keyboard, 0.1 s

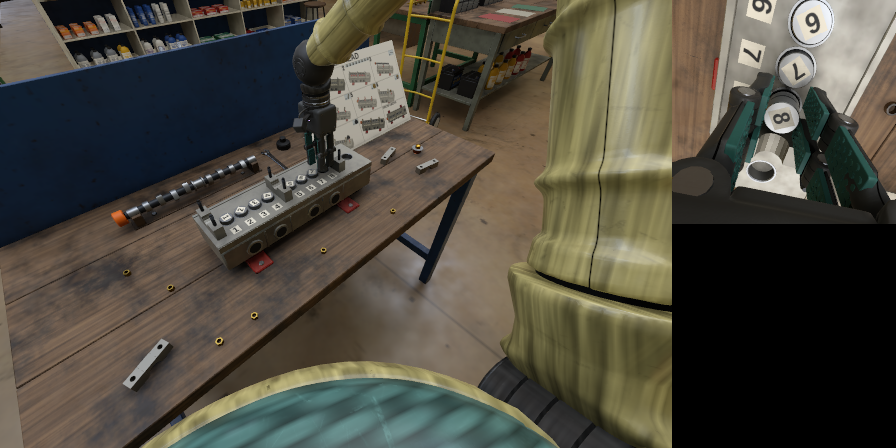R -41 433 646, 2 100 -2, -68 3 73, 29. Base. Camera 571, 0 73 68, 100 0 0

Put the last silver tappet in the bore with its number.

> d1 f2 s1 x6
